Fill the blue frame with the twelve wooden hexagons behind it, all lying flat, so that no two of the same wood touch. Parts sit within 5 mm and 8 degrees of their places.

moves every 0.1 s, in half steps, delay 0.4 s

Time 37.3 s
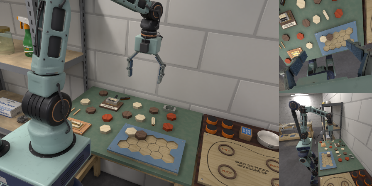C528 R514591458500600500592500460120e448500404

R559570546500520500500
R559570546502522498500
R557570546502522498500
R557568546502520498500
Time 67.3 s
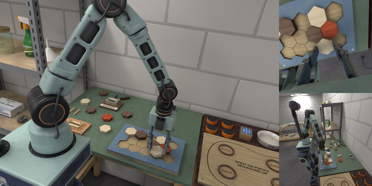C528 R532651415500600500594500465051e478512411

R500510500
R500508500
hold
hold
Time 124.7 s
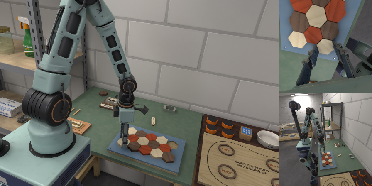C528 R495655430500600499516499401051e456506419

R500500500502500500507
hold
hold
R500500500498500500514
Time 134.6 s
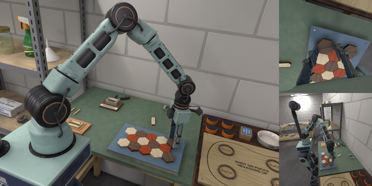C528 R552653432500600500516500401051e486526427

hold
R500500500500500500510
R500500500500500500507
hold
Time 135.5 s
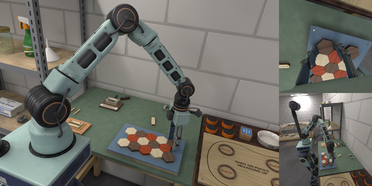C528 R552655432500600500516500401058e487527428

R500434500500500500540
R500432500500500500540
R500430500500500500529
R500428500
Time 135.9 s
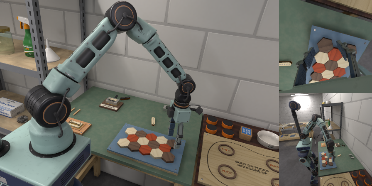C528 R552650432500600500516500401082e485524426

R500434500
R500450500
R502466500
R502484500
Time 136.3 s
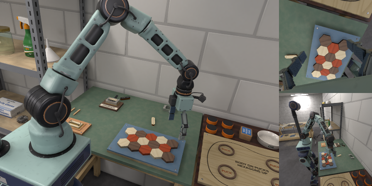C528 R552635432500600500516500401137e478517423

hold
hold
R500500502
hold
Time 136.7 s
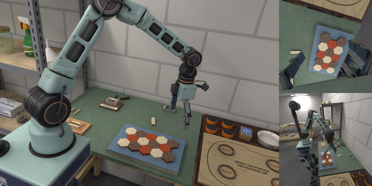C528 R552623432500600500516500401138e474514420

hold
hold
hold
hold
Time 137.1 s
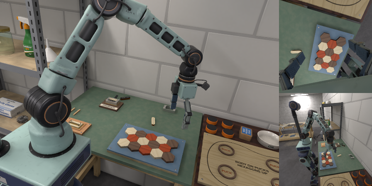C528 R552623432500600500516500401138e474514420

hold
hold
hold
hold
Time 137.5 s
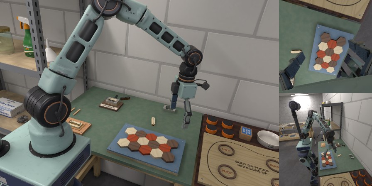C528 R552623432500600500516500401138e474514420

done
